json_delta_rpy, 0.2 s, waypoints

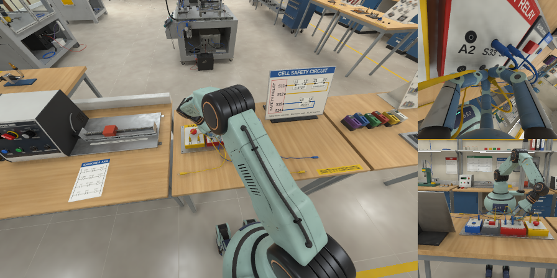R 522 79 75, -10 -61 -79, -11 -78 62, 5, tips 0 -7 143, 11 4 145, -11 3 145. Base. Camera 44 200 716, 58 -8 -81, -14 -99 0

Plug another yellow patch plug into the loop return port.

{"arm": {"position": {"x": 0.1, "y": 1.6, "z": -5.6}, "grip": 0.00, "thumb": {"thumb_x": 0.0, "thumb_y": 5.4, "thumb_z": -3.0}, "index": {"index_x": -14.9, "index_y": -6.0, "index_z": -8.0}, "middle": {"middle_x": 15.0, "middle_y": -5.0, "middle_z": -8.0}}, "base": {"forward": 0.0, "left": -0.1, "turn_left": 0.0}}
